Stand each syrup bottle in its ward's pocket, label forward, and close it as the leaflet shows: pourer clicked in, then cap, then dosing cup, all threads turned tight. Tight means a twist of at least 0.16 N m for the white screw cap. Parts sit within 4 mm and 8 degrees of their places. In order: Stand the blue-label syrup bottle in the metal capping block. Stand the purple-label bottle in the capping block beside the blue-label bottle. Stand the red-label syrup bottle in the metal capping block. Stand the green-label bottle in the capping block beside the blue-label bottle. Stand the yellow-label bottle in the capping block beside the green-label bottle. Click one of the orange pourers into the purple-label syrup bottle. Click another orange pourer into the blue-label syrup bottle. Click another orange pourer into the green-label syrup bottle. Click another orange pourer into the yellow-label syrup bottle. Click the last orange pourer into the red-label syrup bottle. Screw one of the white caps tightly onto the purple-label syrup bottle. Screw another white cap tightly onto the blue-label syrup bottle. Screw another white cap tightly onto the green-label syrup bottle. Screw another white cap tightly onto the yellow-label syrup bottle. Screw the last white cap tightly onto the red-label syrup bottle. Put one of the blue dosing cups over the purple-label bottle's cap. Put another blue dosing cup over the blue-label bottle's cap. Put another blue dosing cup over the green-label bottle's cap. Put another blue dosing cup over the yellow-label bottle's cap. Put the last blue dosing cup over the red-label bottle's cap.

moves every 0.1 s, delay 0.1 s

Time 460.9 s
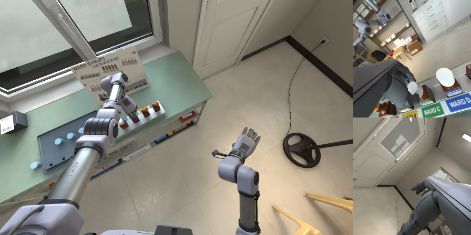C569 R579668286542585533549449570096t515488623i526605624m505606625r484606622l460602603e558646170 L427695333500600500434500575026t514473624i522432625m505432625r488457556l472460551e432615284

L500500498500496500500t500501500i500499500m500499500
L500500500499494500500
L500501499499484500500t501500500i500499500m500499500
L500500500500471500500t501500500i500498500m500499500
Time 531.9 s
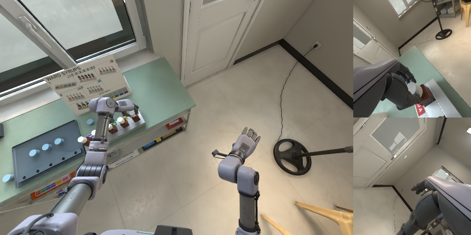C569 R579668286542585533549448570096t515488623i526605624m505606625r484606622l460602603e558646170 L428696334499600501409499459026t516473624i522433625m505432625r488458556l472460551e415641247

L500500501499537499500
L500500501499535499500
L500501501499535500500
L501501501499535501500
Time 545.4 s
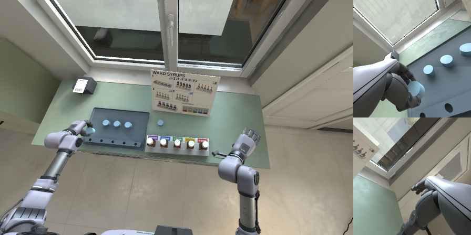C569 R579668286542585533549449570096t515488623i526605624m505606625r484606622l460602603e558646170 L364704309498600500500500400035t515478624i523428625m505429625r488458556l472461552e378626210

L565486494500525498500
L565485494500525499500
L565485494500525499500
L564485494499525499500
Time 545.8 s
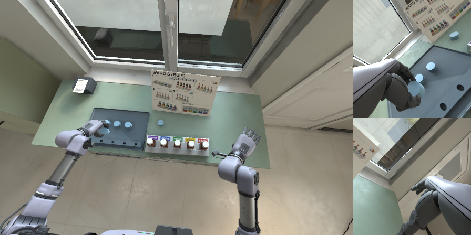C569 R579668286542585532549449570096t515488623i526605624m505606625r484606622l460602603e557646170 L391697306499600500466500406035t515478624i523428625m505429625r488457556l472460551e380628205

L564485495499524499500
L564485495500524499500
L564485495500525499500
L563485495499525499500
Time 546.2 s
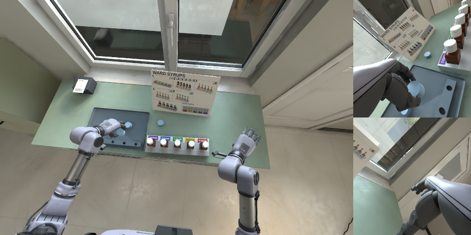C569 R579668286542585533549448570096t515488623i526605624m505606625r484606622l460602603e557646170 L418691303499600500436499424035t515478624i523428625m505429625r488457556l472460551e392638206

L560486496499523499500
L556487496500521499500
L545489497500517499500
L530493498499512499500
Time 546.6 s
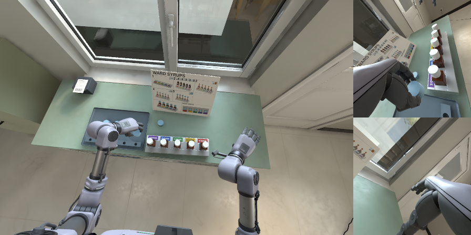C569 R579667286542585533549448570096t515488623i526605624m505606625r484606622l460602603e557646170 L443685301499600500414500449035t515478624i523428625m505429625r488457556l472460551e416649211

L516496500499507500500
hold
L501500500
hold
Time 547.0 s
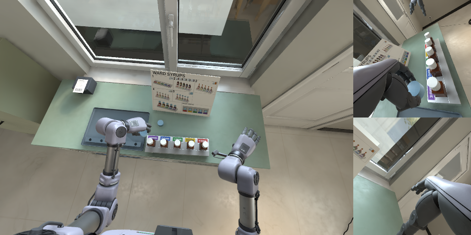C569 R579668286542585533549448570096t515488623i526605624m505606625r484606622l460602603e557646170 L451683300499600500409499459035t515478624i523428625m505429625r488457556l472460551e427651215

hold
hold
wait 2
L505501493
L511503486500500499500
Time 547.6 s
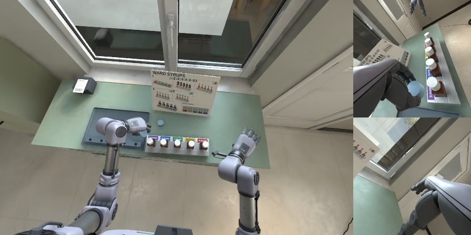C569 R579668286542585533549449570096t515488623i526605624m505606625r484606622l460602603e558646170 L451683300499600500409499459035t515478624i523428625m505429625r488457556l472460551e427651215

L516504480
L516505480501500499500
L512507485
L507511491
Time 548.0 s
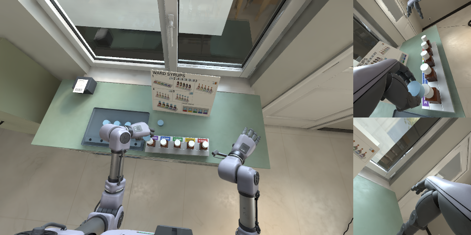C569 R579668286542585533549449570096t515488623i526605624m505606625r484606622l460602603e557646170 L457684293501600500409501459035t515478624i523428625m505429625r488457556l472460551e434652207

L502511497
L500511500
L500507500
hold
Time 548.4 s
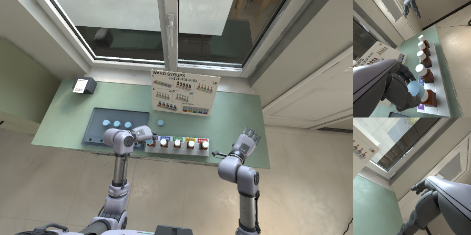C569 R579668286542585533549449570096t515488623i526605624m505606625r484606622l460602603e558646170 L458689291501600501409501459034t515477624i523428626m505429625r488457556l472460551e437652204

hold
hold
L493494507
L487485515
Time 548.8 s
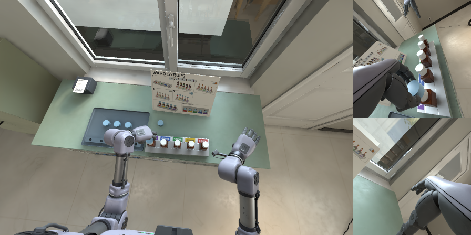C569 R579668286542585533549449570096t515488623i526605624m505606625r484606622l460602603e557646170 L458689291501600501409501459034t515477624i523428626m505428625r488457556l472460551e438652204

L482483522500500501500
L482487523
L489493515
hold
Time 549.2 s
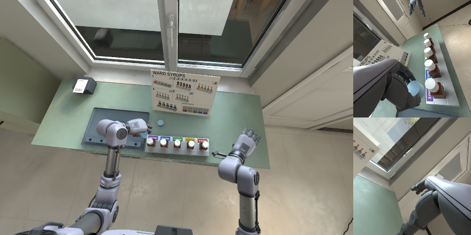C569 R579667286542585533549448570096t515488623i526605624m505606625r484606622l460602603e558646170 L451683300500600500409500459034t515477624i523428626m505429625r488457556l472460551e428651213

hold
hold
L499500500
hold
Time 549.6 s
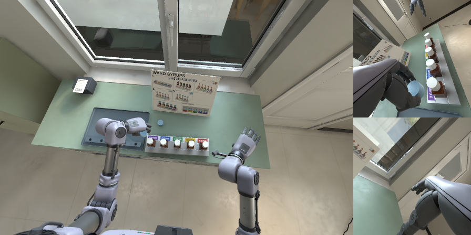C569 R579668286542585533549449570096t515488623i526605624m505606625r484606622l460602603e558646170 L451683300500600500409500459034t515477624i523428626m505429625r488457556l472460551e426651214

L500500500
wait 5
L501500500
hold
hold
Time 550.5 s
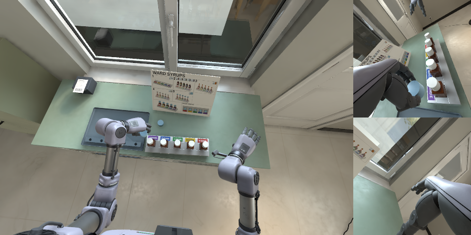C569 R579668286542585533549449570096t515488623i526605624m505606625r484606622l460602603e558646170 L451683300500600500409500459034t515477624i523428626m505429625r488457556l472460551e426651214

hold
L505502493500500499500
L510503486500500498500
L514505480501500497500
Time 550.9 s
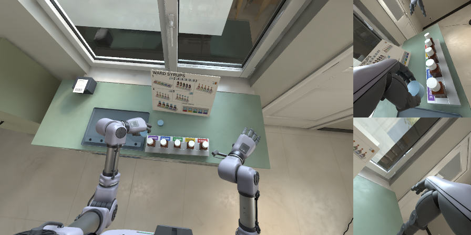C569 R579668286542585533549449570096t515488623i526605624m505606625r484606622l460602603e558646170 L452683299500600500409500459034t515477624i523428626m505429625r488457556l472460551e427651213

L515506480501500497500
L511508485
L507510492
L503512496
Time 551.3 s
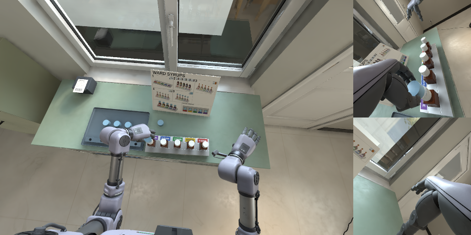C569 R579668286542585532549449570096t515488623i526605624m505606625r484606622l460602603e557646170 L458685291504600501409504459034t515477624i523428626m505429625r488457556l472460551e433652205

L501511499
L500507500
hold
hold
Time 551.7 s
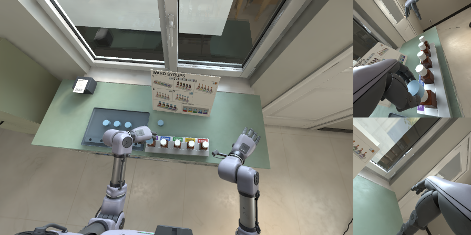C569 R579668286542585533549448570096t515488623i526605624m505606625r484606622l460602603e558646170 L459689291504600501409504459034t515477624i523428626m505429625r488457556l472460551e435652203

hold
L493493507
L487485516499500501500
L482483523499500503500
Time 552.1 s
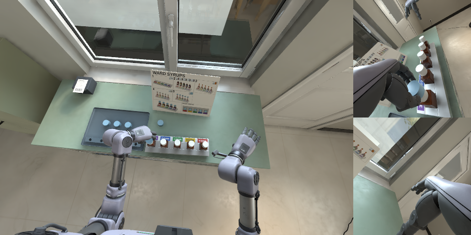C569 R579668286542585532549449570096t515488623i526605624m505606625r484606622l460602603e557646170 L458688291504600501409504459034t515477624i523428626m505429625r488457556l472460551e433652205

L483487522499500503500
L489493514
hold
L500500500
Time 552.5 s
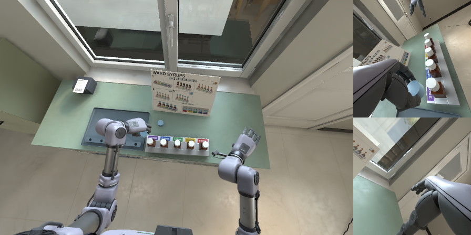C569 R579668286542585533549448570096t515488623i526605624m505606625r484606622l460602603e558646170 L451683300500600500409500459034t515477624i523428626m505429625r488457556l472460551e426651214

hold
hold
hold
hold
L505502493501500499500
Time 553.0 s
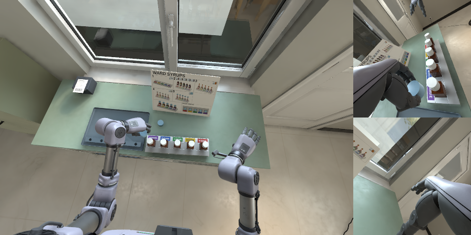C569 R579668286542585533549449570096t515488623i526605624m505606625r484606622l460602603e558646170 L451683300500600500409500459034t515477624i523428626m505429625r488457556l472460551e426651214

L510503487501500498500
L515505481501500498500
L515506481501500498500
L512508485501500498500
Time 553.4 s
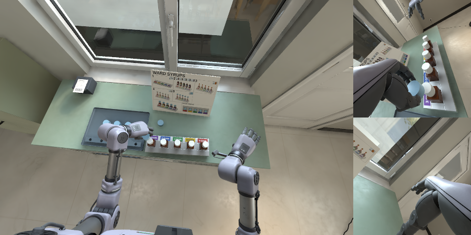C569 R579668286542585533549449570096t515488623i526605624m505606625r484606622l460602603e558646170 L456684294503600501409503459034t515477624i523428626m505429625r488457556l472460551e430652209

L506511492501500498500
L502512497
L500511499
hold
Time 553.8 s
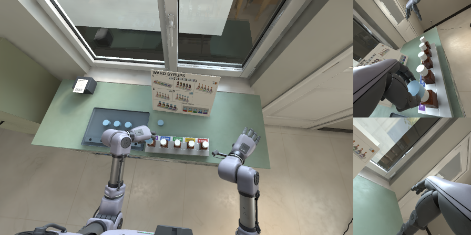C569 R579668286542585533549449570096t515488623i526605624m505606625r484606622l460602603e558646170 L458689291505600503409505459034t515477624i523428626m505429625r488457556l472460551e433651203

L501502500
hold
hold
L499501500
L499505500
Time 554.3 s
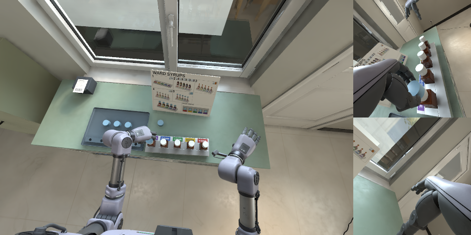C569 R579668286542585533549449570096t515488623i526605624m505606625r484606622l460602603e558646170 L458690291505600502409505459034t515477624i523428626m505429625r488457556l472460551e434651203

L500509500
L501510500
L500509500
L500506500
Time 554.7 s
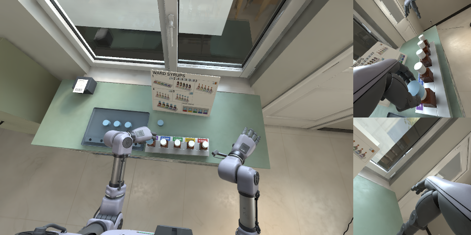C569 R579668286542585533549449570096t515488623i526605624m505606625r484606622l460602603e558646170 L458693291505600502409505459034t515477624i523428626m505429625r488457556l472460551e434651203

L500504500
hold
hold
Lt501490498i500506498m500504499
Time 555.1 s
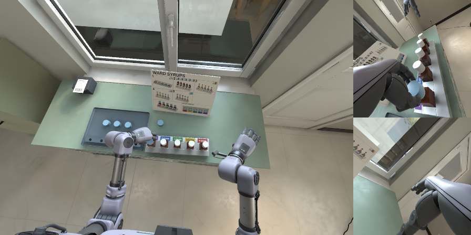C569 R579668286542585533549449570096t515488623i526605624m505606625r484606622l460602603e558646170 L458694291505600503409505459035t515478624i523428626m505428625r488457556l472460551e434651203

L500500500t500497500i500502500m500502500
L500499500t500501500i500499500m500499500
hold
L500499500i500499500m500499500
Lt500500499i500499500m500499500
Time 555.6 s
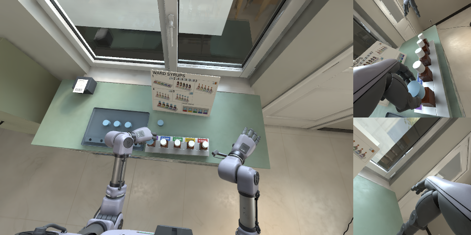C569 R579668286542585533549449570096t515488623i526605624m505606625r484606622l460602603e558646170 L458694291505600502409505459039t515480624i523426626m505427625r488457556l472460551e434651203

Lt500502500i500497500m500497500
Lt500507500i501493500m500492500r500501503l500501502
Lt500508501r500502506l500501504
L500494500t500503501i500499500m500498500r500503507l500501504
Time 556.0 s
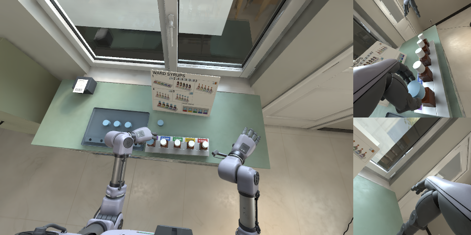C569 R579668286542585533549449570096t515488623i526605624m505606625r484606622l460602603e558646170 L458694291505600502409505459048t515484624i523421626m505422626r488457557l472460552e434651203

L500484500t500503500i500498500m500498500r500502506l500501505
L489479505500498500500m500498500r500501504l500501504
L470482512500494501500l500501504
L452491519499490501500
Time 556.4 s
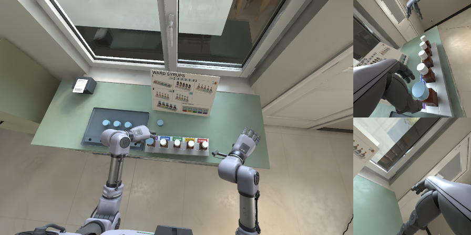C569 R580667286542585533549448570096t515488623i526605624m505606625r484606622l460602603e557646170 L455688292505600503410505457055t515488624i524418626m505418626r489460565l473462557e431651203

L444502523499488501500r500500501
L439509525500487500500
L438512525500487500500
L437512525500486501500
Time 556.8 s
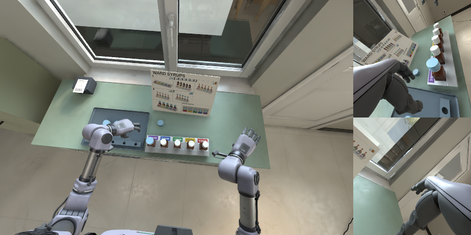C569 R579668286542585533549449570096t515488623i526605624m505606625r484606622l460602603e558646170 L431689302503600502419504442056t515489624i524418626m505418626r489460566l473462559e403644208

L437512526500486501500
L437513526500486501500
L437513525500486501500
L439512524500487501500
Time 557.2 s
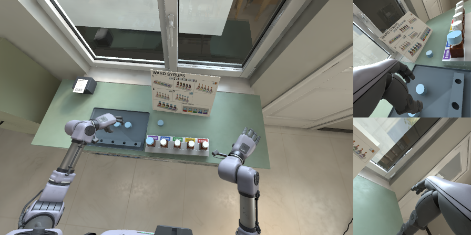C569 R579668286542585533549449570096t515488623i526605624m505606625r484606622l460602603e558646170 L404694313502600501432502427056t515489624i524418626m505418626r489460566l473462559e386634215

L440512524499487501500
L441512524499487501500
L443512524500488502500
L452510520500490502500
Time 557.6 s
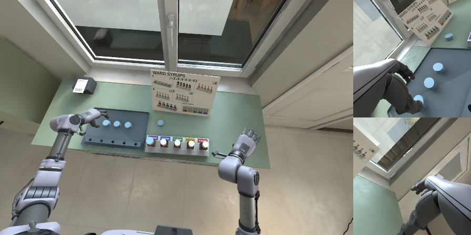C569 R579668286542585533549448570096t515488623i526605624m505606625r484606622l460602603e558646170 L378699324501600500448501415056t515489624i524418626m505418626r489460566l473462559e382629227

L465508514500492501500
L478506509500495501500
hold
hold
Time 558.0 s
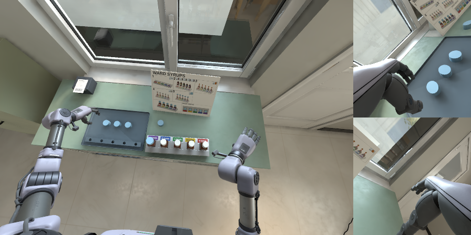C569 R579668286542585533549448570096t515488623i526605624m505606625r484606622l460602603e558646170 L365701329501600500456501410056t515489624i524418626m505418626r489460566l473462559e384627238

hold
hold
hold
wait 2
L506507499
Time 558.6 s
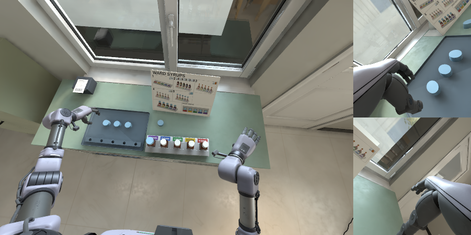C569 R579668286542585533549449570096t515488623i526605624m505606625r484606622l460602603e558646170 L365701329500600500456500410056t515489624i524418626m505418626r489460566l473462559e384627239

L512515498
L518523498
L520527498500499500500
L517529499
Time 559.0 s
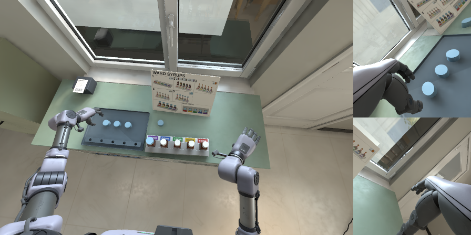C569 R579668286542585533549449570096t515488623i526605624m505606625r484606622l460602603e557646170 L370707328500600500456500410056t515489624i524418626m505418626r489460566l473462559e387630239

L511529499
L505524499
L502517500
L500509500
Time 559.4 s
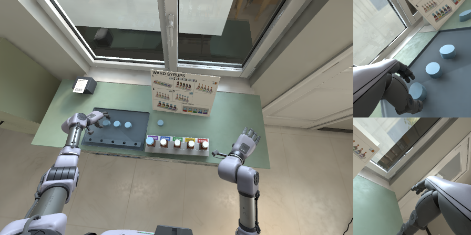C569 R579667286542585533549448570096t515488623i526605624m505606625r484606622l460602603e557646170 L375719328500600500457500410056t515489624i524418626m505418626r489460566l473462559e394633243

hold
hold
hold
Lt500498500i500502500m500502500
Lt500494500i500505500m500506500
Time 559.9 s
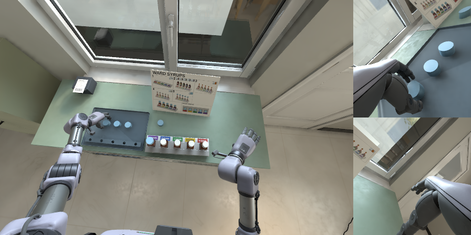C569 R579668286542585533549449570096t515488623i526605624m505606625r484606622l460602603e558646170 L375721328500600500457500410056t515489624i524418626m505418626r489460566l473462559e396633245

Lt500491500i499508500m500509500
Lt500489500
Lt500496500i499506500m500506500
Lt500497500i500505500m500505500
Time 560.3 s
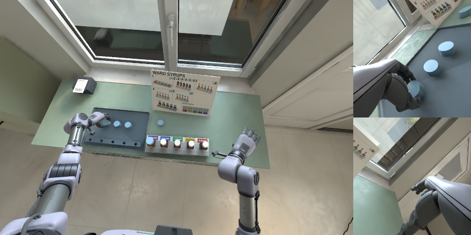C569 R579668286542585533549449570096t515488623i526605624m505606625r484606622l460602603e558646170 L375721328500600500457500410039t515480624i523426626m505426626r489460566l473462559e396633245

Li500503499m500503499
Lt501491498i500504499m500504498r500500497l500500498
Lt501485497i500505499m500505498
Lr500500497l500500497
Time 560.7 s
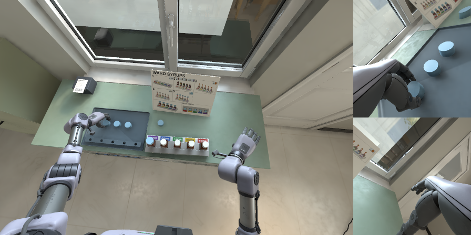C569 R579668286542585533549449570096t515488623i526605624m505606625r484606622l460602603e558646170 L375721328500600500457500410037t515479624i523428625m505428625r489460564l473462558e396633245

Lt501486497i499508498m500508498r500500497
Ll500500498
Lr500500497l500500498
L500498500r500500497l500500498
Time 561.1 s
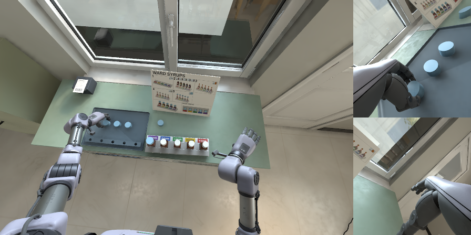C569 R579668286542585533549449570096t515488623i526605624m505606625r484606622l460602603e558646170 L375721328500600500457500410035t515478624i523429625m505429625r489460561l473462556e396633245

L500490500
L501479499t502486497r500499497l500499498
L509468495
L520459491500499500500
